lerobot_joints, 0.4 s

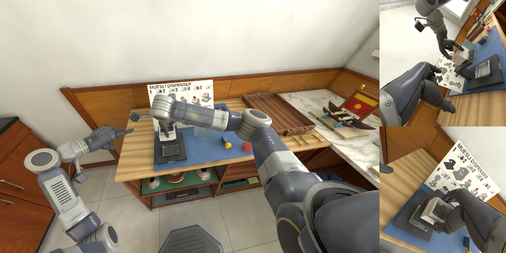R joints 9 80 -78 83 45 -91 68, 547 17 198, -4 -4 -100, 100 0 -4, 53, tips 15 14 124, 23 82 125, 6 82 125, -10 43 56, -22 42 51. L joints 27 24 2 101 70 -90 -74, 518 211 211, 55 -33 -76, -31 77 -56, 69, tips 15 10 124, 15 -103 125, 6 -44 74, -10 -40 66, -21 -39 59. Torso joints 609. Base. Camera 114 -15 652, 69 -13 -71, -19 -98 0
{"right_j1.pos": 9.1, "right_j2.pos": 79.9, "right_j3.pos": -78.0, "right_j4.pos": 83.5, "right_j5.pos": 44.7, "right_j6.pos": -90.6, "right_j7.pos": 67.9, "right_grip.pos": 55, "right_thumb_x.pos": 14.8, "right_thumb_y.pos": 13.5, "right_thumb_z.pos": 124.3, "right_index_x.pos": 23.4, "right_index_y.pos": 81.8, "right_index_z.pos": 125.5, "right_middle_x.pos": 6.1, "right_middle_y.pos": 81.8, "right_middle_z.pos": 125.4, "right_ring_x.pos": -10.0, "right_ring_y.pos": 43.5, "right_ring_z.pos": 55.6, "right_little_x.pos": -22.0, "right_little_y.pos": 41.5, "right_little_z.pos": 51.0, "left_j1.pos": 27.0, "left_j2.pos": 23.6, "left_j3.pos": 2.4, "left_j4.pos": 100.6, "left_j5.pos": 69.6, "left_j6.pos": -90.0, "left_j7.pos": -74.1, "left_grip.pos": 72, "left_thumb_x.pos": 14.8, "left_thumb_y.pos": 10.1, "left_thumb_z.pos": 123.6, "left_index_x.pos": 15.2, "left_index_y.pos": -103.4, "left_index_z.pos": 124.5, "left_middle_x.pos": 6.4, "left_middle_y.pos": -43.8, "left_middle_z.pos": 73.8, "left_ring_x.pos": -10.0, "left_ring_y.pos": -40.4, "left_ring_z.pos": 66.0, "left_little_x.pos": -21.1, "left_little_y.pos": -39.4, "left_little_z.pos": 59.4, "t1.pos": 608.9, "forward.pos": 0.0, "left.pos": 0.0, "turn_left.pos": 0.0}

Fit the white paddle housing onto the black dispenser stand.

{"right_j1.pos": 10.9, "right_j2.pos": 77.6, "right_j3.pos": -79.4, "right_j4.pos": 86.4, "right_j5.pos": 41.7, "right_j6.pos": -88.8, "right_j7.pos": 70.0, "right_grip.pos": 40, "right_thumb_x.pos": 16.2, "right_thumb_y.pos": 36.8, "right_thumb_z.pos": 120.3, "right_index_x.pos": 22.6, "right_index_y.pos": 69.7, "right_index_z.pos": 124.3, "right_middle_x.pos": 6.5, "right_middle_y.pos": 68.7, "right_middle_z.pos": 123.0, "right_ring_x.pos": -10.1, "right_ring_y.pos": 43.7, "right_ring_z.pos": 55.4, "right_little_x.pos": -21.2, "right_little_y.pos": 40.7, "right_little_z.pos": 51.8, "left_j1.pos": 27.0, "left_j2.pos": 23.6, "left_j3.pos": 2.4, "left_j4.pos": 100.6, "left_j5.pos": 69.6, "left_j6.pos": -90.0, "left_j7.pos": -74.1, "left_grip.pos": 71, "left_thumb_x.pos": 14.7, "left_thumb_y.pos": 9.8, "left_thumb_z.pos": 124.2, "left_index_x.pos": 15.2, "left_index_y.pos": -103.2, "left_index_z.pos": 124.6, "left_middle_x.pos": 6.4, "left_middle_y.pos": -43.8, "left_middle_z.pos": 73.9, "left_ring_x.pos": -10.1, "left_ring_y.pos": -40.4, "left_ring_z.pos": 66.0, "left_little_x.pos": -20.8, "left_little_y.pos": -39.4, "left_little_z.pos": 59.5, "t1.pos": 609.0, "forward.pos": 0.0, "left.pos": 0.0, "turn_left.pos": 0.0}
